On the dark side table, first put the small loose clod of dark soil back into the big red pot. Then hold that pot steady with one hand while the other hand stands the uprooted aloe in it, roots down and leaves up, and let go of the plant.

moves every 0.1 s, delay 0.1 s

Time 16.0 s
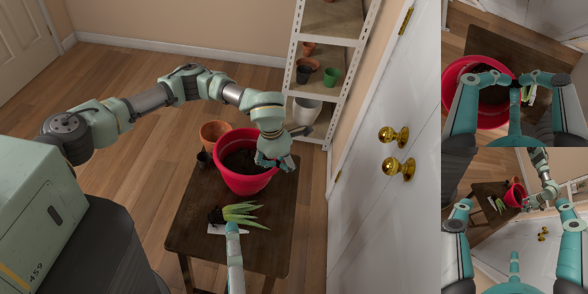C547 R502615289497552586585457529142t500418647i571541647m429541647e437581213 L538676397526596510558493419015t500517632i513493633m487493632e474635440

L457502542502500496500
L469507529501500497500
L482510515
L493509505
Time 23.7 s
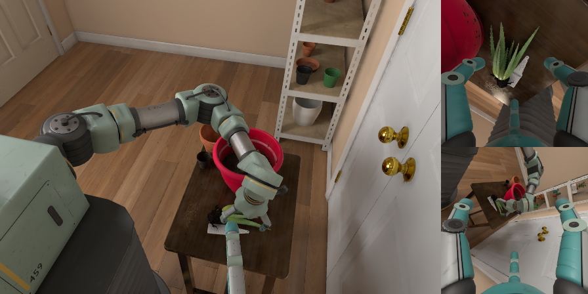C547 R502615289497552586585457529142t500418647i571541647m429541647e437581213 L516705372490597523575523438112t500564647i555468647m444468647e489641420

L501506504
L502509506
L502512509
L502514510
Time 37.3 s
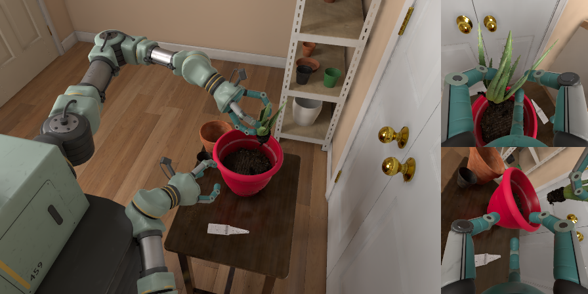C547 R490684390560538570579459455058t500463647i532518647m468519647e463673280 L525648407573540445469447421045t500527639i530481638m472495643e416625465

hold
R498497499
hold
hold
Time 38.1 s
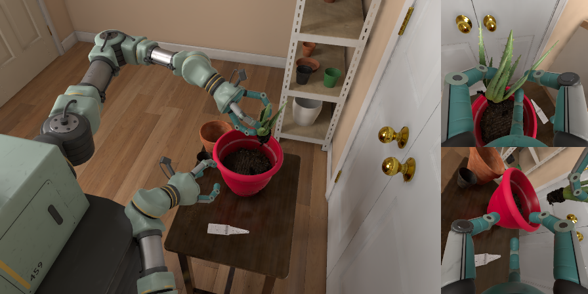C547 R490683390560538570579459455058t500463647i532518647m468519647e463673280 L525648406573540445469446421045t500527639i531482638m472495643e416625465

hold
hold
hold
hold
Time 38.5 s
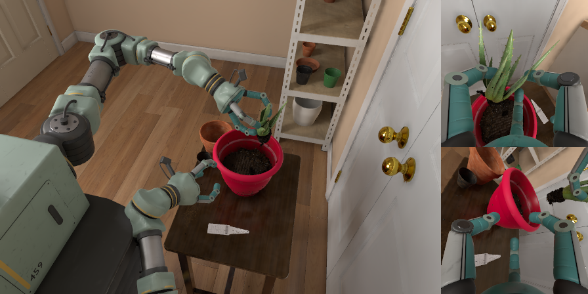C547 R490683390560538570579459455058t500463647i532518647m468519647e463673280 L525648406573540445469446421045t500527639i531482638m472494643e416625465

hold
hold
R500500501t500501500i499499500m501499500
R503501504 L499500499499499502500i479517489m521498492
R507504509 L499502498498498504500
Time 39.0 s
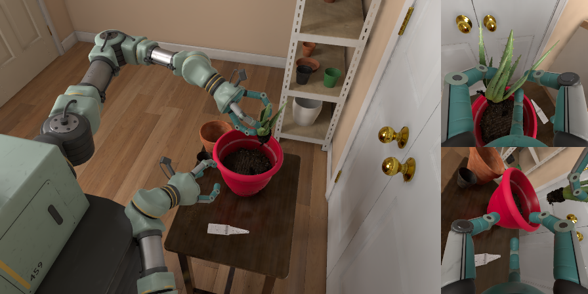C547 R490683390560538570579459455058t500463647i532518647m468518647e463673280 L525648406573540445469446421045t500527639i531482638m472494643e416625465

R512506512e501495510 L499504498496497506500
R514508515e501494513 L499505498495496508500t500491496i475514486m517500494
R515508516e500494515 L499506498495496509500
R513507516e499495515 L499506498495495509500
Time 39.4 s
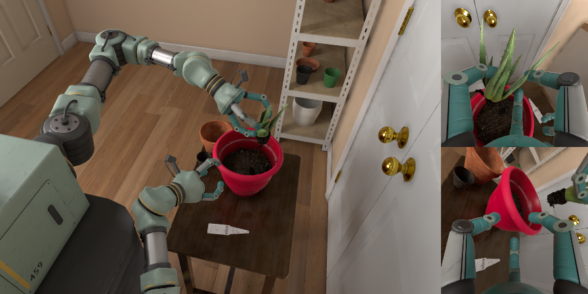C547 R493686394560538570579459455056t500464647i531518647m469518647e464672283 L525650406572542445475442423045t500527639i532483638m473494643e417624465

R512506514e499496513 L499507498495495509500
R508504510e499497511 L499506498494495509500
R505503506e500497508 L499506498495496508500i478516488m519499494
R502501503 L499504498496497507500
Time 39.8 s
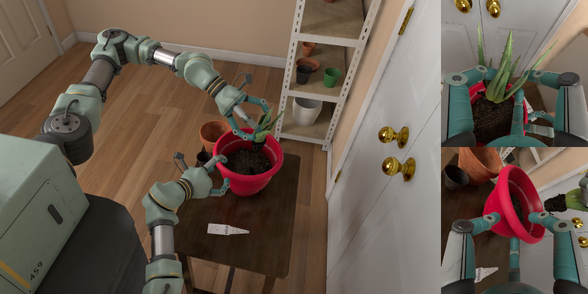C547 R497688398560538570579459455056t500464647i531518647m469518647e463671287 L525653406571546446484436425045t500527639i530481637m472495643e419623465

hold
L499500499499499503500
hold
hold
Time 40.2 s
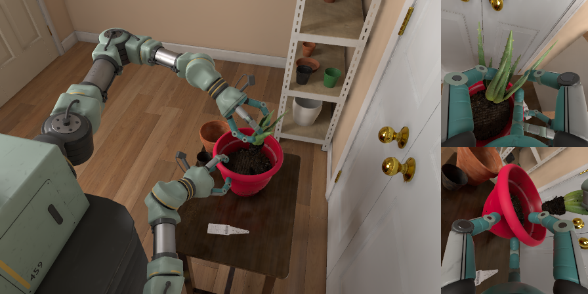C547 R498689400560538570579459455056t500464647i531518647m469518647e463670288 L525655406569549446492432427045t500527639i530481637m472495643e420623465

hold
hold
Rt500505500i496498500m504498500
hold
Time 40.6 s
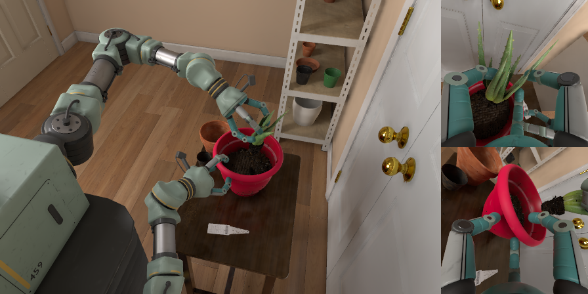C547 R498689400560538570579459455056t500464647i531518647m469518647e463670288 L525655406569549447493431428045t500527639i530481637m472495643e420623465

Rt500505500i496498500m504498500
Rt500505500i496498500m504498500
Rt500505500i496498500m504498500 Li479516489
Rt500505500i496498500m504498500
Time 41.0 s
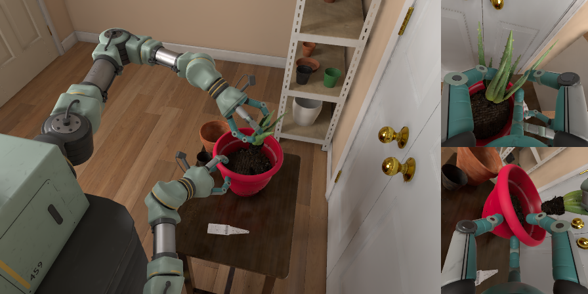C547 R498689400560538570579459455045t500470647i527515646m473515646e463670288 L525655406569549447493431428045t500527639i530481637m472495643e420623465

Rt500505500i496498500m504498500
Rt500505500i496498500m504498500
Rt500505500i496498500m504497500
Rt500500499i496497500m504497500
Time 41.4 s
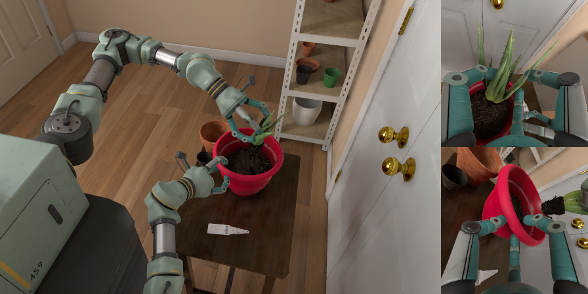C547 R498689400560538570579459455036t500475647i523513647m477513647e463670288 L525655406569549447493431428045t500527639i531482637m472495643e420623465

Rt500499499i496497500m504497500
Ri496497500m504498500
Ri496498500m505498500
Ri499500499m501500499 Lt500490495i479517489m519498493
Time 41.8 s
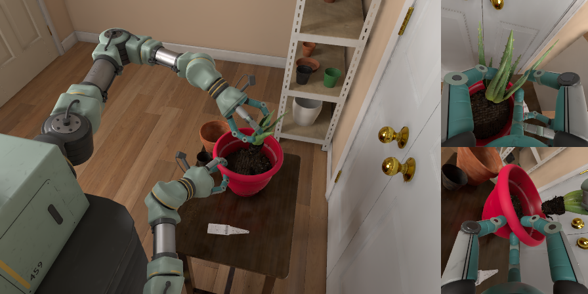C547 R498689400560538570579459455029t500476646i519510647m481510647e463670288 L525655406569549447493431428045t500527639i531482637m472495643e420623465

Rt500505499i493496497m507497497
Rt500510496i487493493m513493493
Rt500513495i484491491m517491491 Lt500491496i476514488m517500494
hold
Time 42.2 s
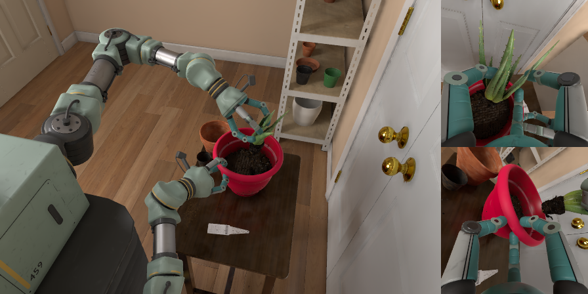C547 R498689400560538570579459455024t500477646i517509646m483508646e463670288 L525655406569549447493431428045t500527639i531482638m473494643e420623465

Ri485491492m513497494
Rt500509496m513499494
Rm513500494
Ri485490492
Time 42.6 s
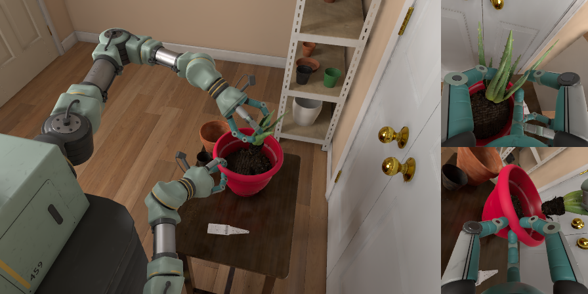C547 R498689400560538570579459455020t500480645i516509646m486504645e463671288 L525655406569549447493431428045t500527639i530481638m472495643e420623465

hold
hold
Ri486490492m513501494
Li477516488m519499494
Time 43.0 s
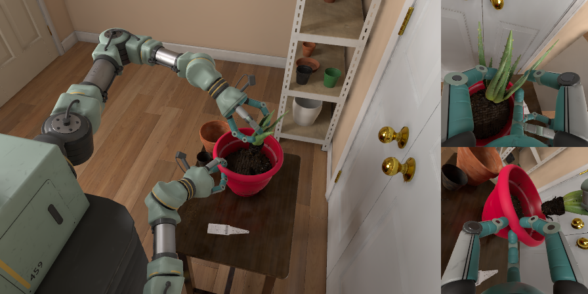C547 R498689400560538570579459455020t500480645i516509646m486505645e463671288 L525655406569549447493431428045t500527639i530481638m472495643e420623465

Ri486489492m514502494
hold
hold
hold
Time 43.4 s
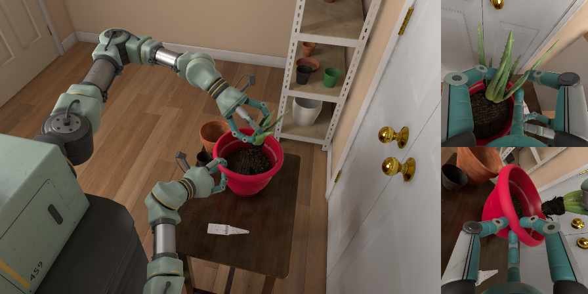C547 R498689400560538570579459455020t500480645i516509646m486505645e463671288 L525655406569549447493431428045t500527639i530481638m472495643e420623465

hold
Rm514503495
hold
hold
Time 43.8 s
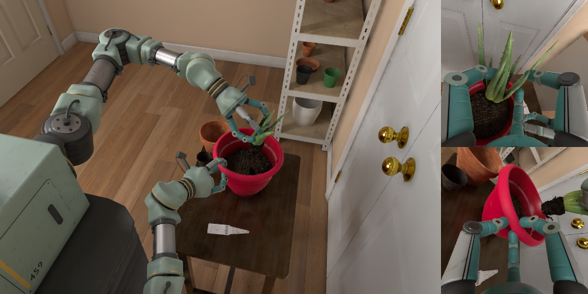C547 R498689400560538570579459455020t500480645i516509646m486505645e463671288 L525655406569549447493431428045t500527639i530481638m472495643e420623465

hold
hold
hold
Rt500507497i486488491m515503494
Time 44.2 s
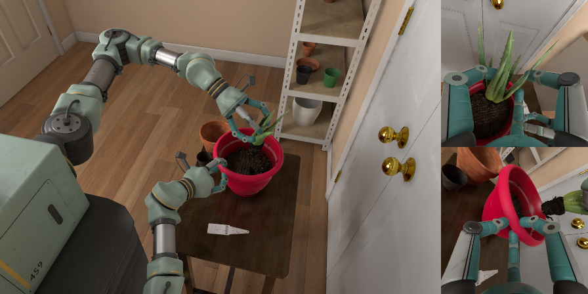C547 R498689400560538570579459455020t500481645i516509646m486506645e463671288 L525655406569549447493431428045t500527639i530481638m472495643e420623465

hold
hold
Li478517487m519498493
hold
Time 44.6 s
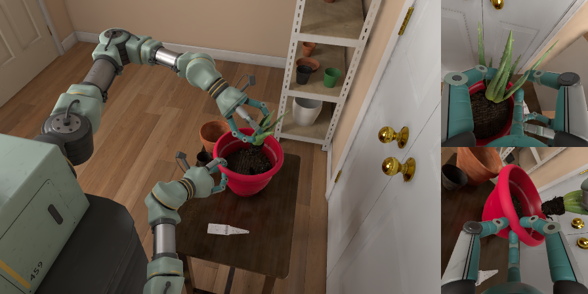C547 R498689400560538570579459455020t500481645i516509646m486506645e463671288 L525655406569549447493431428045t500527639i530481638m472495643e420623465

hold
hold
hold
hold
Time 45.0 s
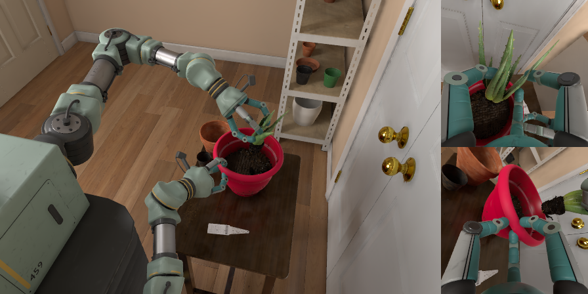C547 R498689400560538570579459455020t500481645i516509646m486506645e463671288 L525655406569549447493431428045t500527639i531482637m472495643e420623465

hold
hold
Ri486487491m514504495
hold
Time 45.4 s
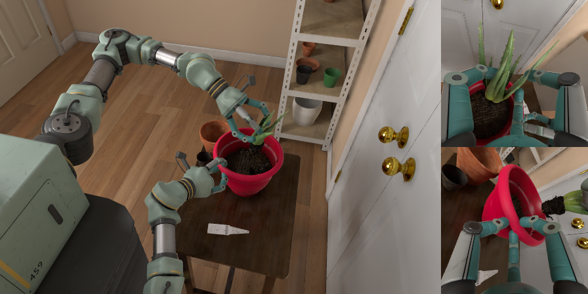C547 R498689400560538570579459455020t500481645i517509646m486506645e463671288 L525655406569549447493431428045t500527639i531482637m472495643e420623465

hold
hold
hold
hold
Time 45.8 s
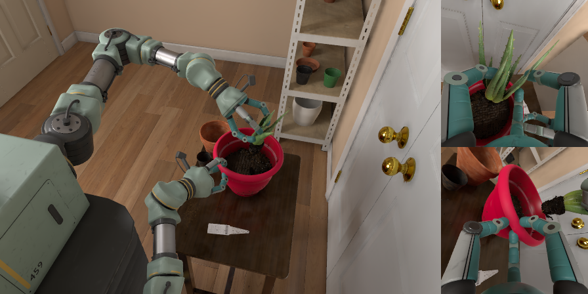C547 R498689400560538570579459455020t500481645i517509646m486506645e463671288 L525655406569549447493431428045t500527639i531482637m472495643e420623465

hold
hold
hold
L498501499
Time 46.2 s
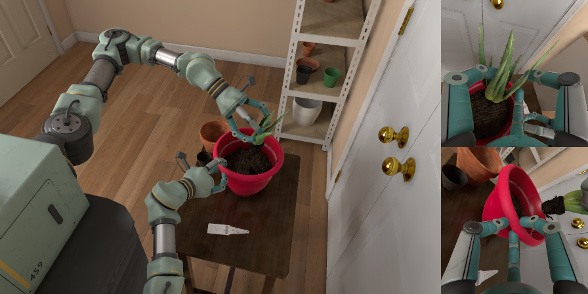C547 R498689400560538570579459455020t500481645i517509646m486506645e463671288 L525655406569549447493431428045t500527639i531482637m472495643e420623465

L498506499500500499500
Rt501506498i485488491 L499516499
L499524499
L500532499
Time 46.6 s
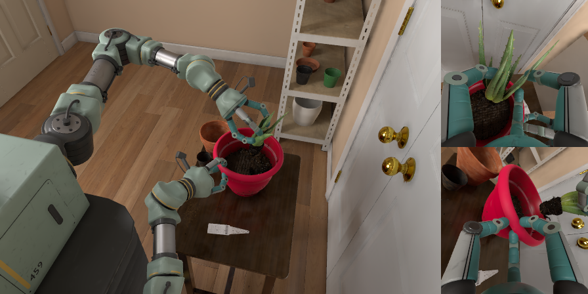C547 R498689400560538570579459455020t500481645i517509646m486506645e463671288 L525657406569549447492431428045t500527639i531482637m472495643e420623465

L500537499
L499540499
L499539499
L498538499
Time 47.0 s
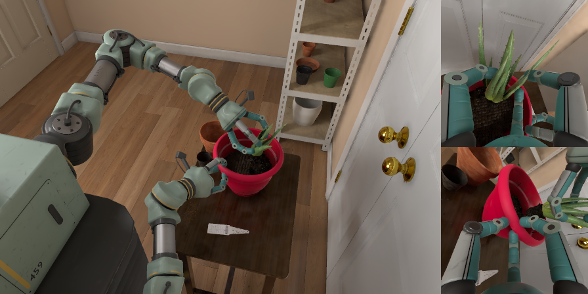C547 R498689400560538570579459455020t500481645i517509646m486506645e463671288 L526669406569549446492431428045t500527639i531482637m472495643e422624465

L499534499
L499527499
L499519499
Rt501506497i485488490m513504495 L499514499
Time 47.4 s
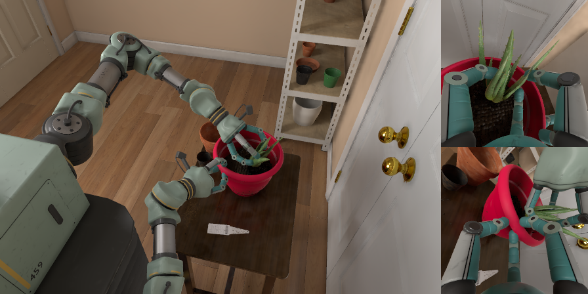C547 R498689400560538570579459455020t500481645i517509646m486506645e463671288 L526681406569549446492431428045t500527639i531482637m472495643e425627465

L499512499i476514488m517500494
L499512499
L499512499
L498512498
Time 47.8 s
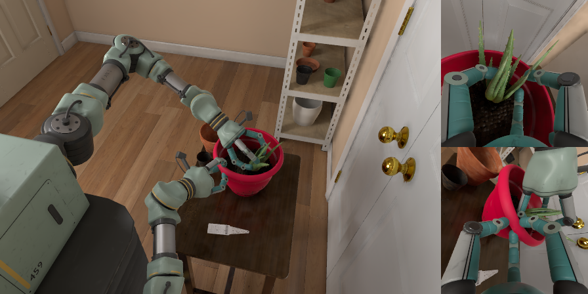C547 R498689400560538570579459455019t500481645i516509645m486506645e463671288 L526686406569549447492431428045t500527639i531482637m472495643e426629464

L498512498
L499511498
L499510498
L499507498
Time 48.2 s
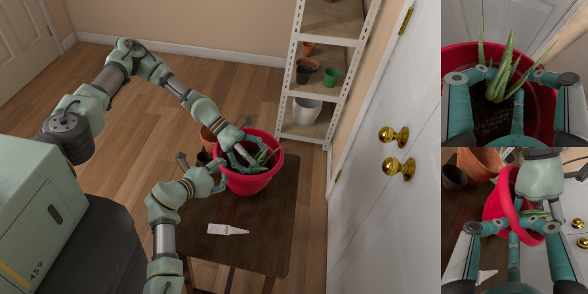C547 R498689400560538570579459455019t500481645i516509645m486506645e463671288 L525691406569549447492432428045t500528639i531482637m472495643e427631464

L499504498
hold
Lm518498494
hold
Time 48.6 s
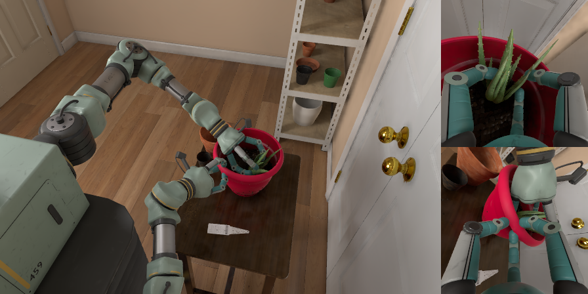C547 R498689400560538570579459455019t500481645i516509645m486507645e463671288 L526694406569549447492432428045t500528639i531482637m472495643e428632464

hold
hold
hold
hold
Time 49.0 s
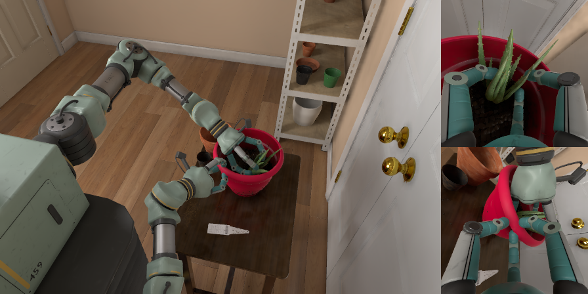C547 R498689400560538570579459455019t500481644i516508645m485507645e463671288 L526694406569549447492432428045t500528639i531482637m472495643e428632464

hold
Rt501505498i485489491m514503494 L498497498t500491496i480513490m515499495
L498496499t500496498i491506497m506500498
L498496500t500500501i500500501m500500501
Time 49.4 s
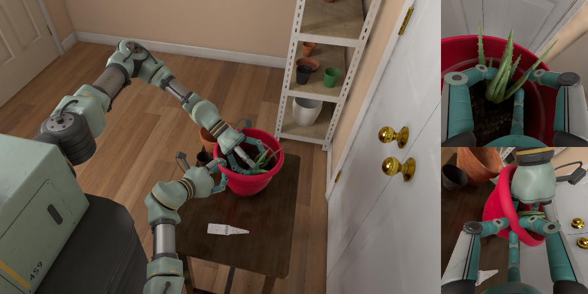C547 R498689400560538570579459455019t500481644i516508645m485507646e463671288 L526694406569549447492431428045t500528639i531482637m472495643e428632464

L498495500t500500502i501499503m498499502
Rt501505498i485490492 L497495501t500502504i502498504m497498502
Rt501505498 L497494501t500503506i502498506m496497502
Rt501505498 L497494501t500515506i511493508m488488503
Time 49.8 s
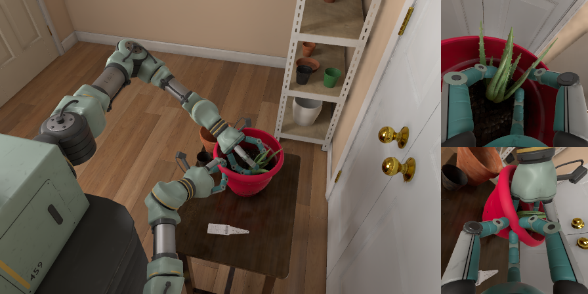C547 R498689400560538570579459455019t500481645i516508645m485507645e463671288 L525693407569549447492432428050t500530642i533481640m471495644e427632464

Rt501505498 L498494500t500526504i517490505m479480503
Rt501505498 L498494500t500532501i522488502m472476502
Rt501505498 L498494500t500527500i519489500m475479500
Rt501505498m514502494 L498494501t500517499m486488499
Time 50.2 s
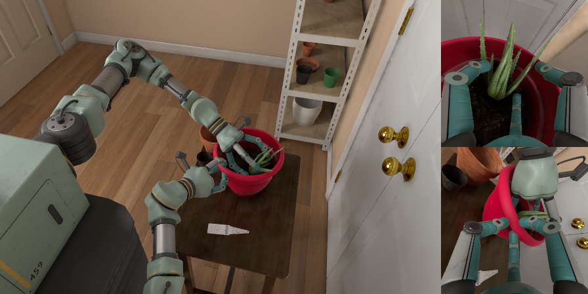C547 R498689400560538570579459455019t500481645i516508645m485507645e463671288 L525692408569549447492431428093t500554648i549471647m452477648e426632464

Rt501505498 L497495501
Rt501505498 L497495501t500503499m499498499
Rt501505498 L498494501
Rt501505498 L498494501
